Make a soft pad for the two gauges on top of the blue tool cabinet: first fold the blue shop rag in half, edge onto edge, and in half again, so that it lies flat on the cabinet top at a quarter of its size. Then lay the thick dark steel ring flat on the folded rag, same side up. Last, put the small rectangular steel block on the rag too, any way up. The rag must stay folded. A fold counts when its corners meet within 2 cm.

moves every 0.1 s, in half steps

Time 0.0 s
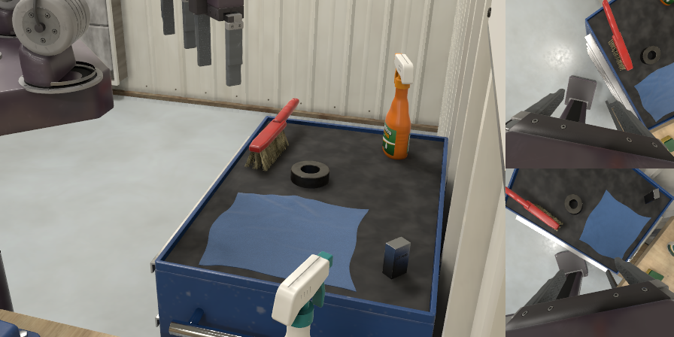C527 R488587511500600500546500411110e430494516 L464591577500600500546500411110e406501592

R498498502500500500495 L498498502500500500495
R498504496 L502504496500506498500
R498514488500500500487 L510514484498516496492
R496524480500498500500 L516522472498524494500
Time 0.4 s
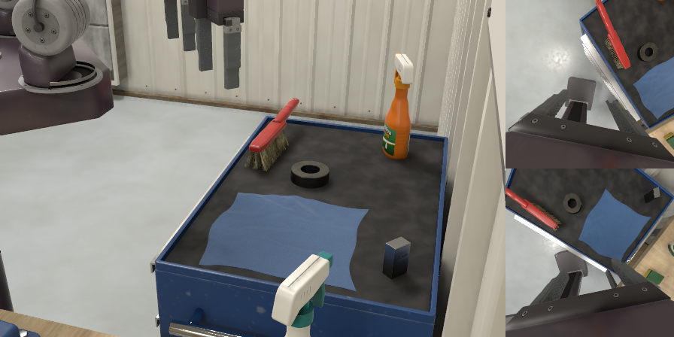C527 R488589509500600500546500411097e431494516 L466593574501600500539499408097e407501591

R498530474500498500492 L522526466498530492492
R498532470 L525528462498534490500
R498532470498498500492 L527530460498536488492
R496532470 L527530462498536488500
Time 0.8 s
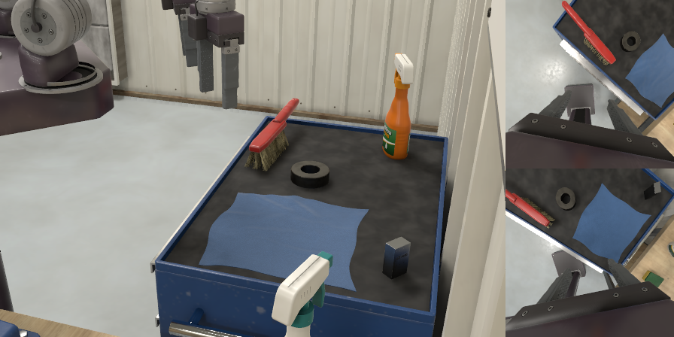C527 R488597502499600500548500412081e435495514 L472599566508600498515496401081e411504587

R496532472500498498493 L525528462496536490492
R496532472500498498500 L523528462496534490500
R498532470498498500492 L523530462498534490493
R498534470 L525530462498536490500
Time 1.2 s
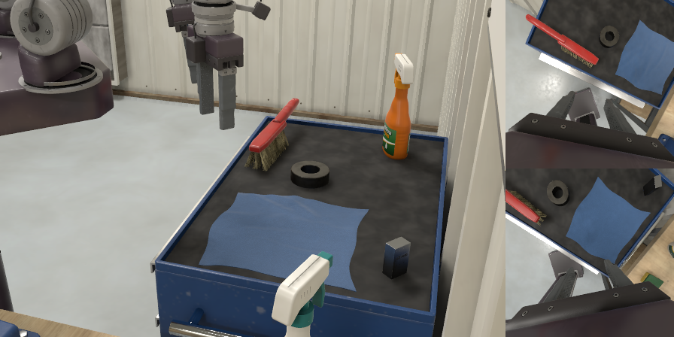C527 R488604496500600500549500413066e439496511 L477606557513599493488495401066e415508584

R498534470500498500492 L525528460496536488492
R498532470 L525528460496536488500
R498532470498498498492 L523528460498534490492
R496532470 L523530462498534490500
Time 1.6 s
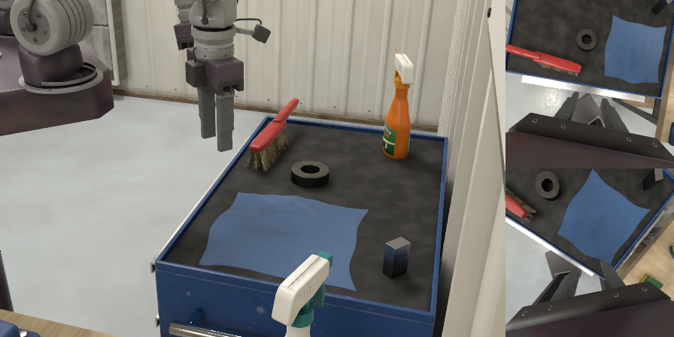C527 R488612489500600500550500414050e445499506 L483612548518598488463495407050e420513580

R496532470500498500492 L523530462496534490492
R498532472 L523530462496536490500
R500534472498498500492 L523530460498536490492
R498534472 L521530462498536488500
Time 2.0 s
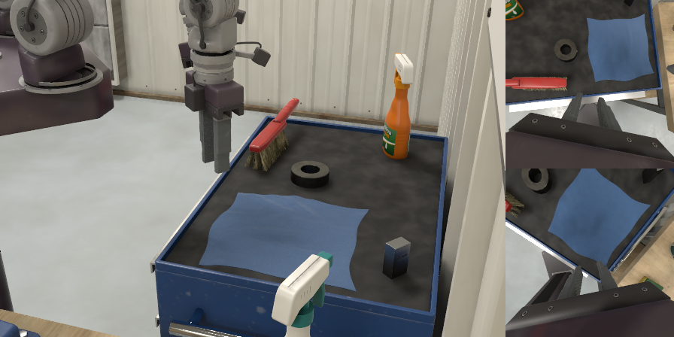C527 R488619482500600500551500414034e450502501 L489619540520596481439497421035e425520576

R496534474498498498496 L521532464496534488496
R496540472 L523538462496530490500
R496548470 L525546458498526494500
R497562464500500500500 L527558454498516496500
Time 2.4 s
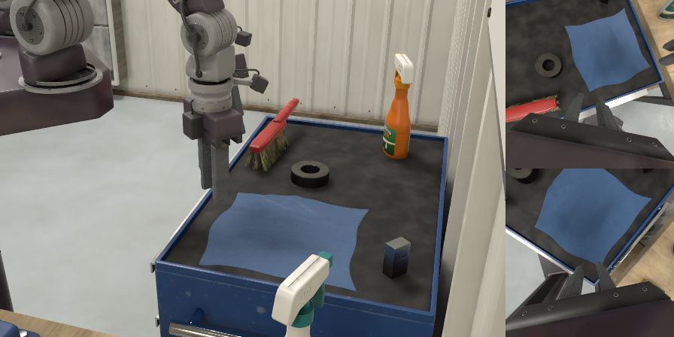C527 R487629476500600500552500415030e455507495 L494628531520595475424499435031e430529573

R499576460 L531574450
R499576462 L529576452
R498564470 L523566462500500498500
R496540482 L514542478
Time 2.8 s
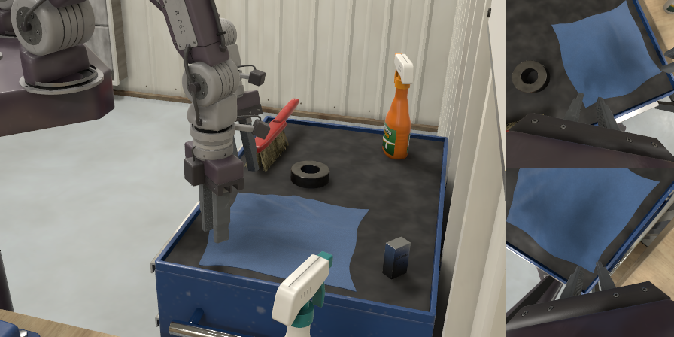C527 R488645468500600501552501415030e463519486 L500644521520595475423500437031e435549567

R496514494 L502516492
hold
hold
L498498502
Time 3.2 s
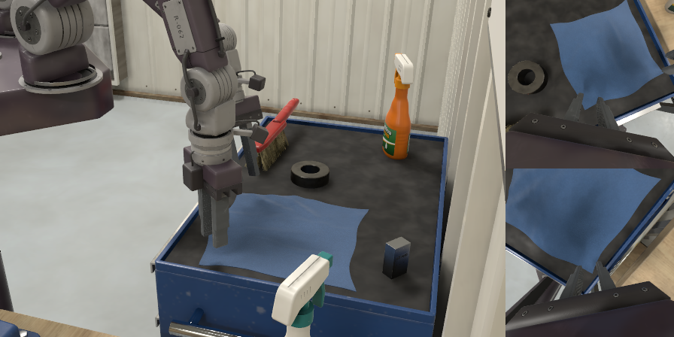C527 R487645468500600500552500415030e464520485 L500645521521594474423500436031e436552566

R498500500
R498502502 L500502502
R496512504 L498512502
R494524504 L498524502
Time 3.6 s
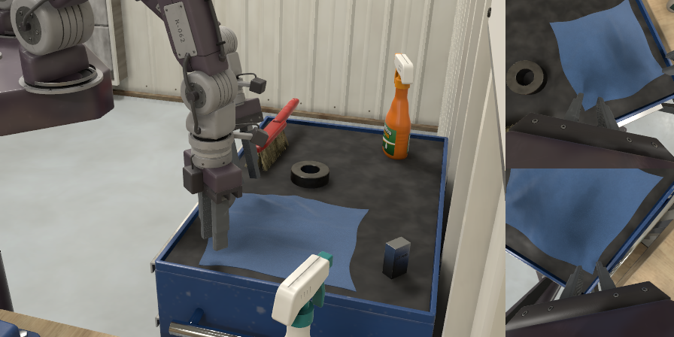C527 R487648468500600500552500415030e464521484 L501647521521594474423500436031e436553566

R494530504500498500500 L496530502
R494532504 L496532502500498500500
R496528504 L498530502
R498524502 L498524502
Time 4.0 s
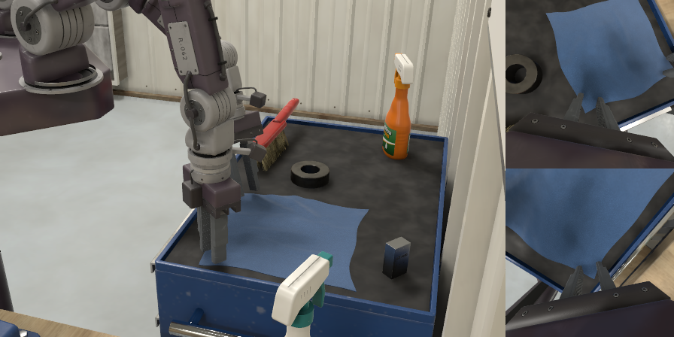C527 R487654469500600500553500415030e467526482 L501654521521594475423500436031e436559566

R498518502 L496518502
R498512500 L496514502
R498508500
hold
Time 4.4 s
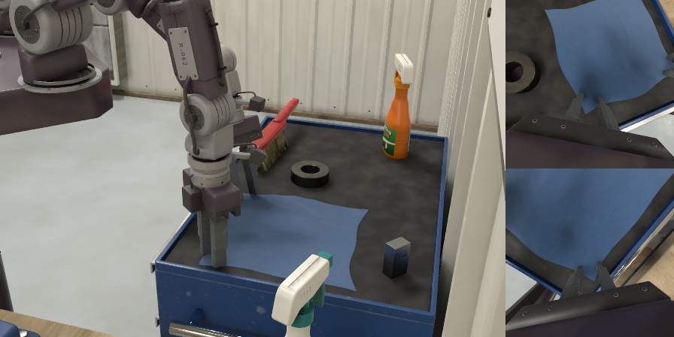C527 R487656469500600500553500415030e468528482 L501655521522594474423500436030e437561566

hold
R498508502500500500492 L498506498500500500491
R498508504500500500490 L498506496500500500490
R500508506500500502490 L496506496500500500490
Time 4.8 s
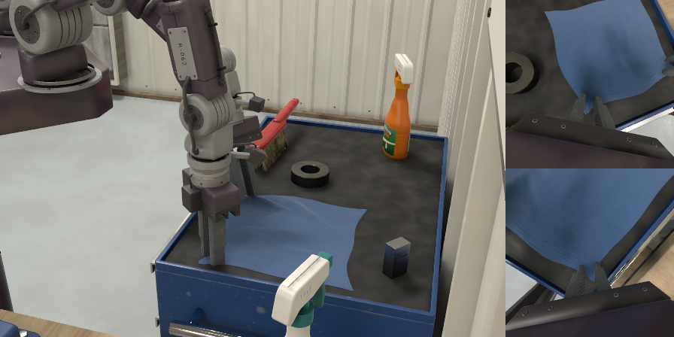C527 R486656469500600500553500415020e468528482 L501655520522594474423500436021e436562565

R500506506500500502490 L498506498500500502490
R502506508500500500490 L498506498500500502490
R502506508500500500494 L498506498502500500495
R500506508500500500495 L496506498502500500495
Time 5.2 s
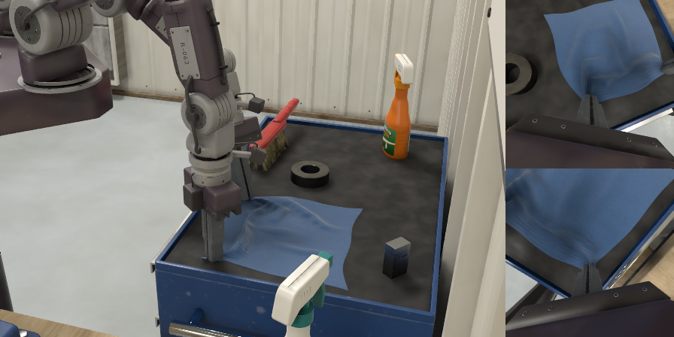C527 R487656470500600500553500415002e468528483 L500655519522594474424500436003e436562565

R500506506 L496506498
hold
R500502504 L496502500
R500484504 L496484500
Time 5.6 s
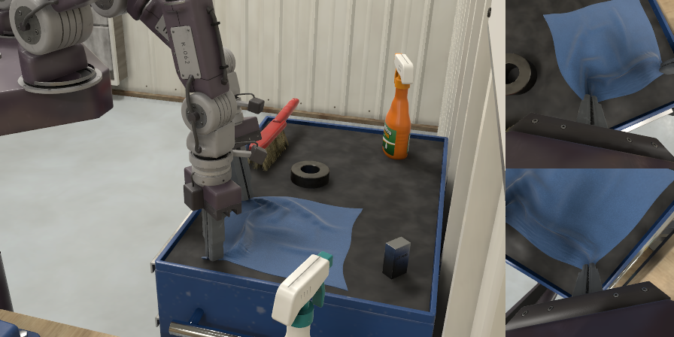C527 R487656471500600500553500415002e469528483 L500655519522594475424500436003e436562565

R498462504 L498464500
R498448504 L498446502
R496448504 L494446502
R496466504 L494464502
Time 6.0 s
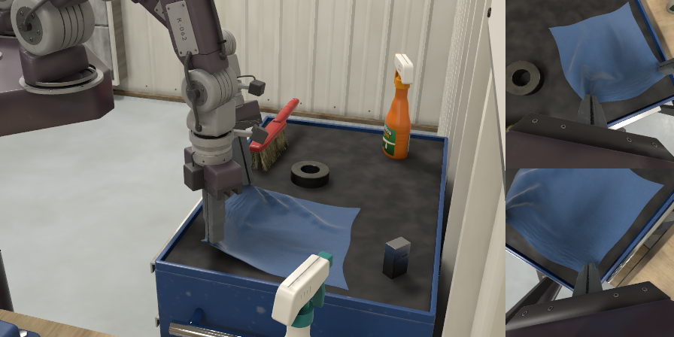C527 R487646471500600500553500415002e465521486 L500645519522594475424500436003e435554565

R496486502
hold
hold
hold
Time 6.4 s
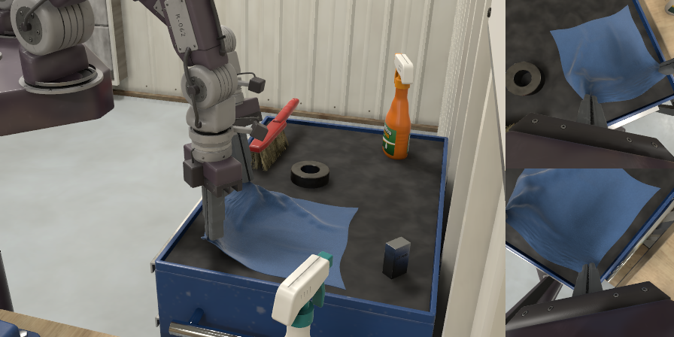C527 R487646471500600500553500415002e464520486 L500645519521594475424500436003e435553565

hold
hold
hold
R494470506502502498500 L494470504500504500500
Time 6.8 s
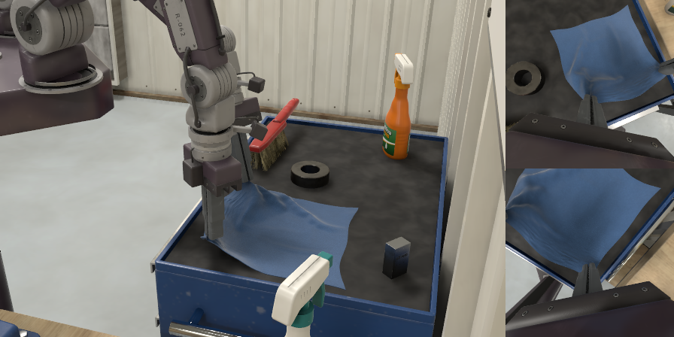C527 R487645471500600500553500415002e464519486 L500644519521594475423500436003e435553565

R490438510504504494500 L492440508498506500500
R484412514504506490500 L488414514498506498500
R476400518506508488500 L482402520498508498500
R468396520508506488500 L472398522498506498500
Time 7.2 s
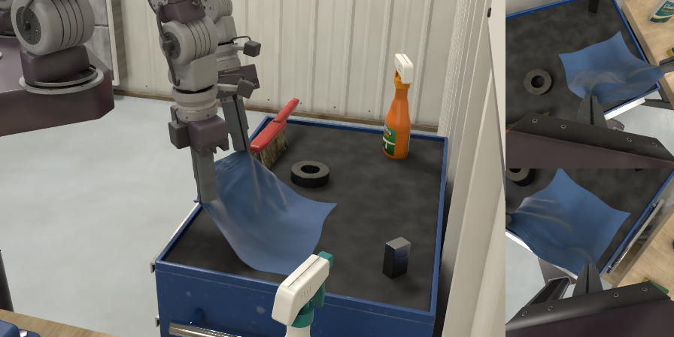C527 R484626474508600504548499412002e452507492 L498626522521594472420500440003e433538568

R462398525510504486500 L462402523496504498500
R452404527510502484500 L454408525494502496500
R444408527512502482500 L446412527492502494500
R440410529512500482500 L440414529492500494500
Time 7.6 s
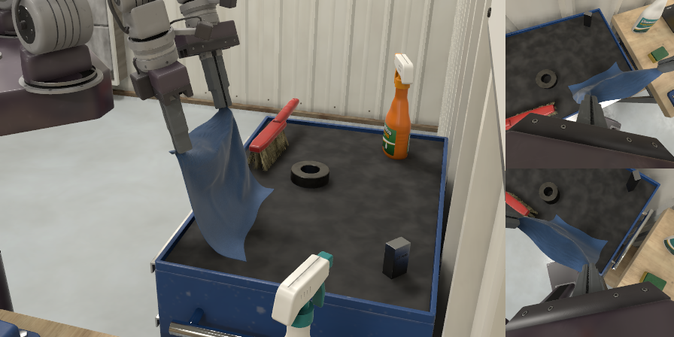C527 R474606479521597510547499412002e431495503 L488607527525591467419500441003e422518575

R440412531512500482500 L438416531492500496500
R442414531512500482500 L440418531492500496500
R448426529510498486500 L448430527492500494500
R476474514502498502500 L478476514
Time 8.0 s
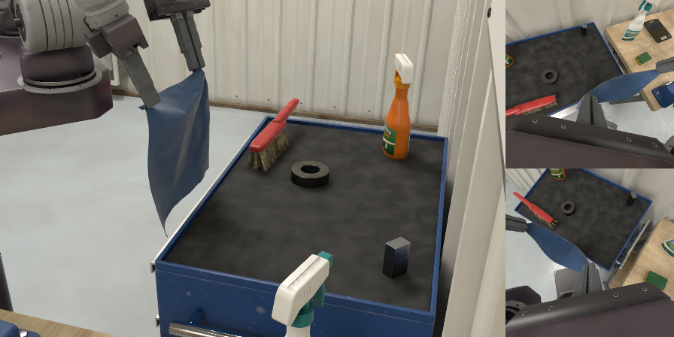C527 R462590485532593516547499412002e415492520 L476591532529588462420501441003e407503583

R508522500492500518500 L510524500498502500500
R534546490488500524500 L536548489
R548548485490500520500 L548550485
R556542485494500512500 L558542483498500500500
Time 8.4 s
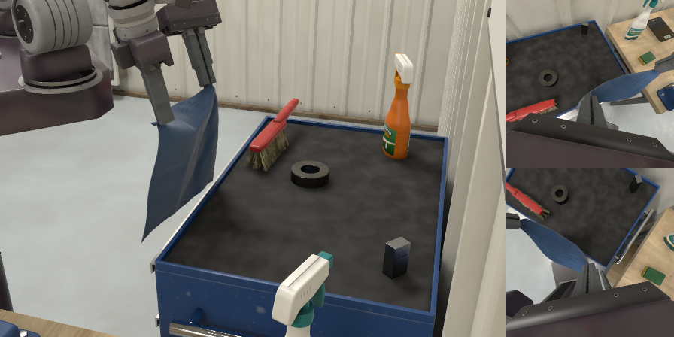C527 R470599483518598510547501412002e420493513 L484600530528588461419500441003e413508581

R564532483496500506500 L562534483496500498500
R566526481 L566528485496498496500
R568526481498500500500 L570524483496498496500
R572526479498500500500 L572524481496500496500
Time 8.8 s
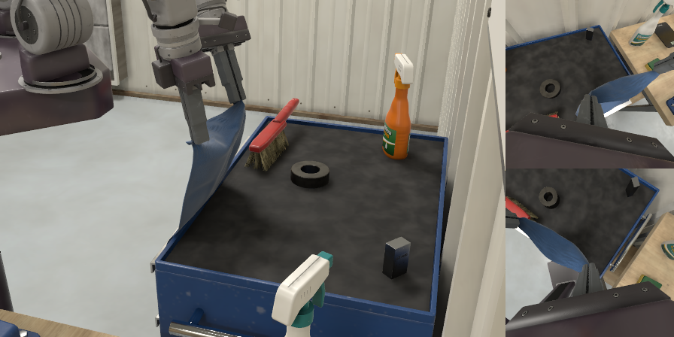C527 R484605479515599509547501412002e434496503 L499607526529587459419499441003e425519577

R572526479498502502500 L572526479496500496500
R572528477 L572528479496500496500
R568530479498500500500 L570530481496500496500
R558538483 L560536483490498490500
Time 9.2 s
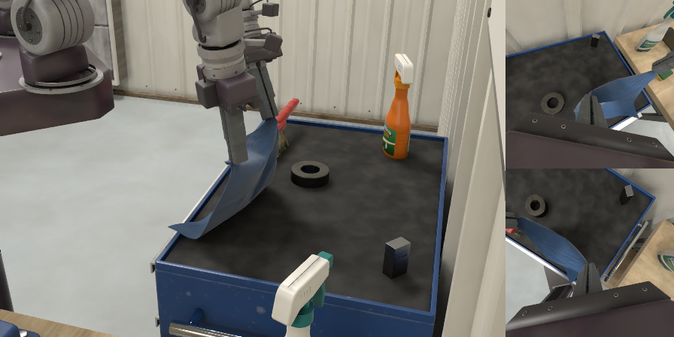C527 R500612474512599508547501412002e448503497 L514614521530585457419499441003e435536575

R548546485 L548544485484498486500
R538552485 L540548487480500484500
R534554488 L536548489478500484500
R528548492 L530544492480500484500
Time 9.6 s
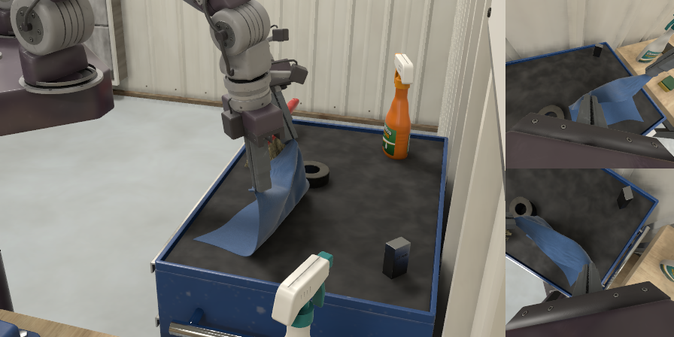C527 R508624471513599508547501412002e459512491 L522624518538575446419499441003e440549576

R522538492 L524534494484498486500
R510522496 L514518498
L502504502
hold
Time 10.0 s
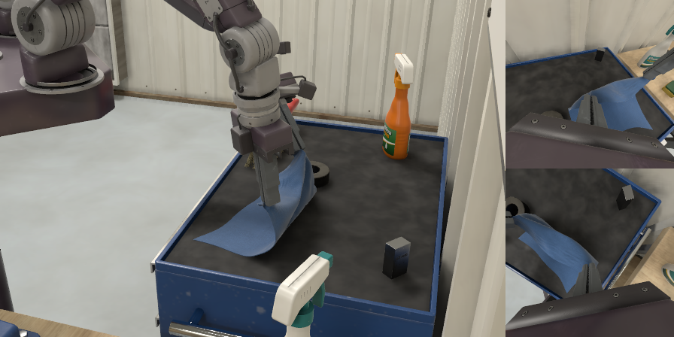C527 R511628471513599507547500412002e463516490 L525628518542570442419500441003e441555577

hold
hold
R498498500
L496498500
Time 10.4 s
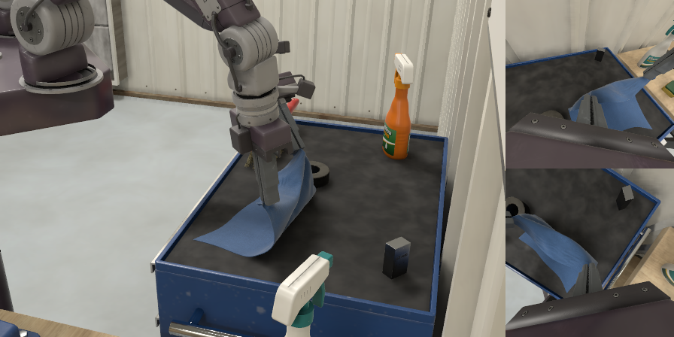C527 R511628471513599507547500412002e462516490 L525628518542570442419500441003e441555577

R496496500 L494496502
hold
hold
hold
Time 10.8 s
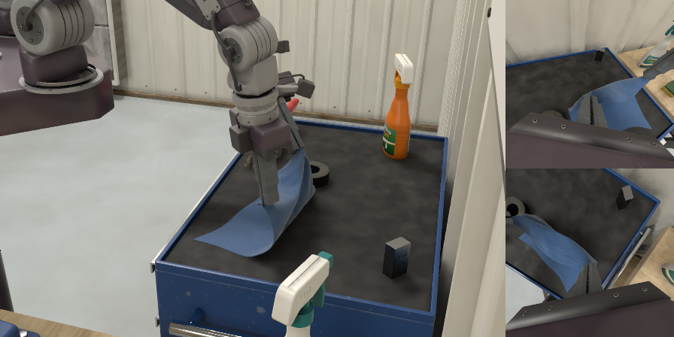C527 R511628470513599507547500412002e462516490 L525628518542570442419500441003e441554577

hold
R482480504498500502500 L482482504506502506500
R466462508 L466462506514502512500
R452444513498500504500 L448446511524500516500
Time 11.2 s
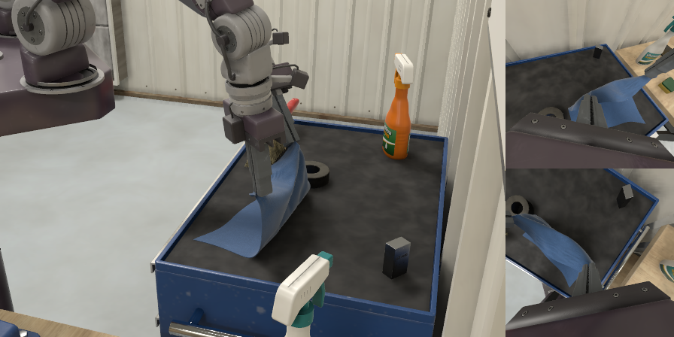C527 R507623472512599506547500412002e459512491 L521623519538576447419499441003e440549576

R440436515498500504500 L436438517528500520500
R432432517500500500500 L428436521524500518500
R428430519504500496500 L426440523518498514500
R422430521508500490500 L420444523510500508500
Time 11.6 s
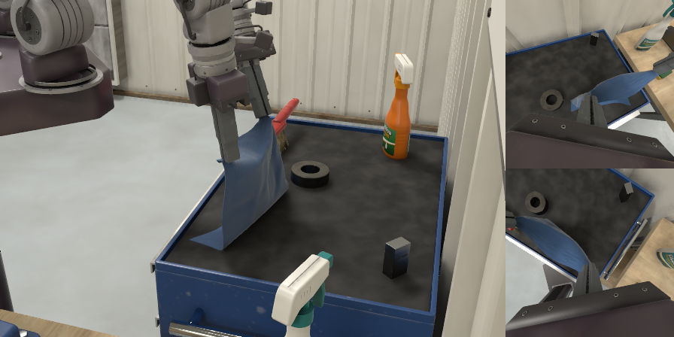C527 R493609475514599507547500412002e445501498 L507610522530587460419500441003e433533574

R416430523510500484500 L414448523
R414430525510500482500 L410450523502500502500
R412430525512500482500 L410452525
R412432525512500482500 L412452525
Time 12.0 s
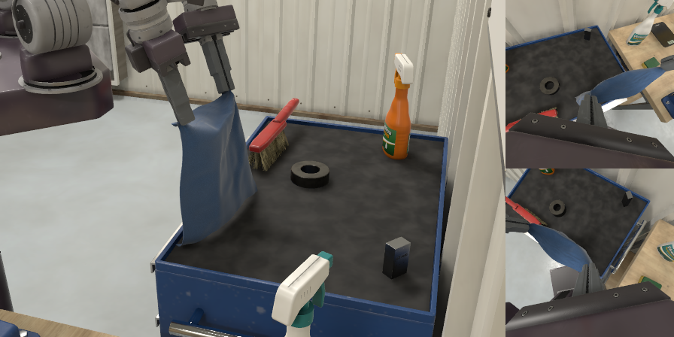C527 R475594480528595514546499411002e424493509 L489600527529587461420500441003e420514578

R418436525510498484500 L416456523
R434452521506498490500 L430472521502502502500
R454476515502500500500 L452492515
R486512504496500516500 L488520504
